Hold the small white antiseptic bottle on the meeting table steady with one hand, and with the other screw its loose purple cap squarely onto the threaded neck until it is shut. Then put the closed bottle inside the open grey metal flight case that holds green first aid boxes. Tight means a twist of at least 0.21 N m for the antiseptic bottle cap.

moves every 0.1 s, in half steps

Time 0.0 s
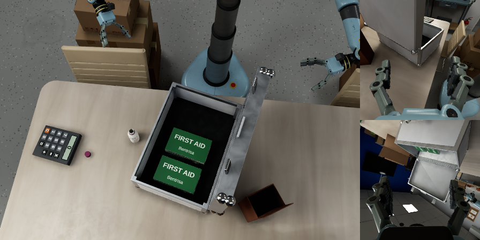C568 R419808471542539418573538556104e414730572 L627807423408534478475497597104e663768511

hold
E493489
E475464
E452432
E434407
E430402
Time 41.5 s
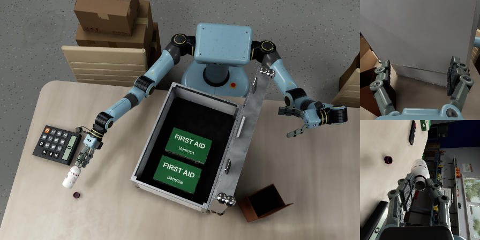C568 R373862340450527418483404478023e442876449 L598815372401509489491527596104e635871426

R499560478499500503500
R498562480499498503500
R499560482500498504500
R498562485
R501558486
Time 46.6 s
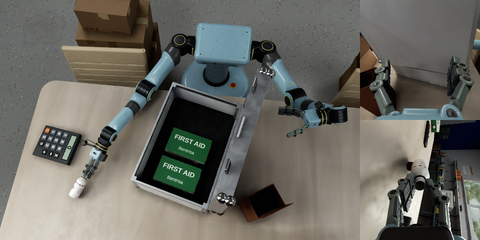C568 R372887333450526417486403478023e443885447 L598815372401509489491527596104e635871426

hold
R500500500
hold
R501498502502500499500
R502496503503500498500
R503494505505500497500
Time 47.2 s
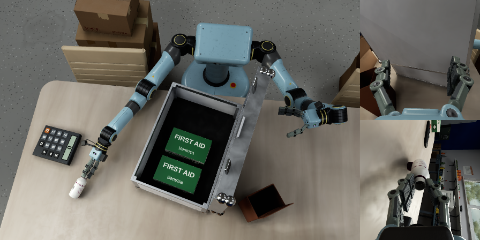C568 R372887333450527417486404477023e443883447 L598815372401509489491527596104e635871426

R504494507505502497500
R505492509506500494500
R506490510508500493500
R507488512510500494500
R508488514512500493500
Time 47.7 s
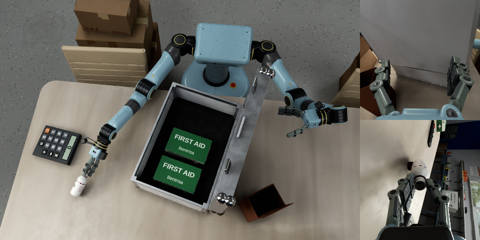C568 R373885335451534420482406471023e443882447 L598815372401509489491527596104e635871426

R508488514510500494500
R509488516509500492500
R509488516510500494500
R508488514510500494500
R508490514509500495500
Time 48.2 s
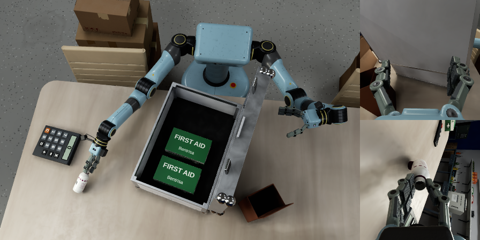C568 R376883339454545424476411462023e443878448 L598815372401509489491527596104e635871426

R507492512507500496500
R505494509505500497500
R504494507
R503496505501500497500
R501498502
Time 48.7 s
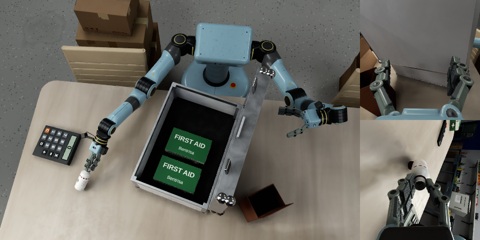C568 R377882341455549426474413458023e443878448 L598815372401509489491527596104e635871426

hold
hold
hold
R503496505503500498500
R506494510505498497500
R507492517509498495500
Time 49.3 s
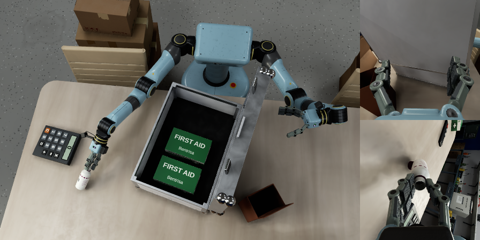C568 R378881342456552426473414456023e443877448 L598815372401509489491527596104e635871426

R506492519509498495500
R508490523510500494500
R508490527512500493500
R509490529512500493500
R509490529511498491500
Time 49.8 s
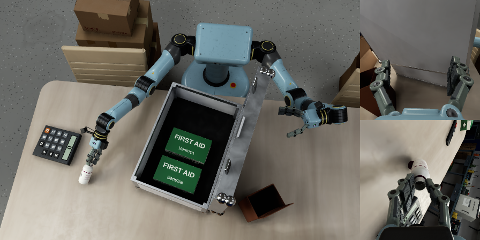C568 R380879348460561432468421448023e443876448 L598815372401509489491527596104e635871426

R511490528511498491500
R512488530512498493500
R512490530512500493500
R510490526510500494500
R509492525509500495500
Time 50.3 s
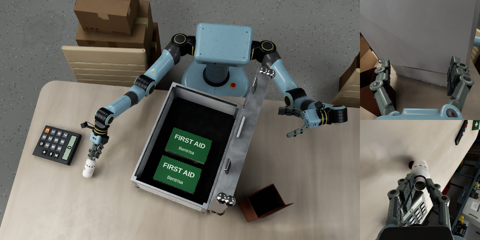C568 R383877355464570438464428440023e442874449 L598815372401509489491527596104e635871426

R507492521507498496500
R507494517505498497500
R505494513505500497500
hold
hold
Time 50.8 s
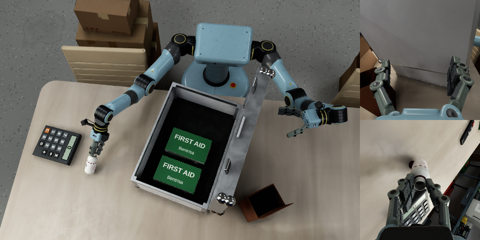C568 R384876358466573441463432437023e442872449 L598815372401509489491527596104e635871426

hold
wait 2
R503498505502500499500
R504496511503498498500
R507494517505498497500
R508494518507500496500
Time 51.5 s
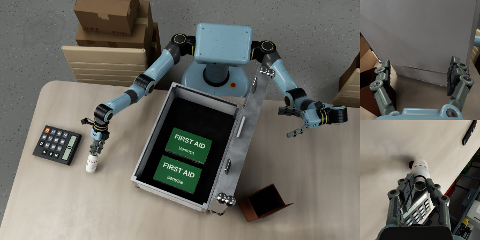C568 R385875360468575443462434435023e442873449 L598815372401509489491527596104e635871426

R511494524507502496500
R512492525509500495500
R511492528509500495500
R512492530510500494500
R511494528510500494500
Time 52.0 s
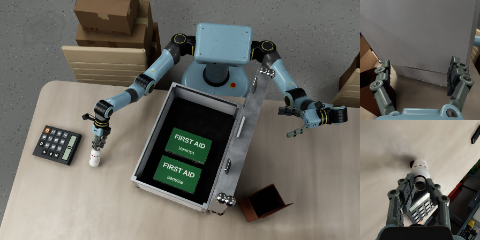C568 R387874366470580448459440431023e442872449 L598815372401509489491527596104e635871426

R512494525509500492500
R512494525508500493500
R510496522507500496500
R507496517505500497500
R505496513505500497500
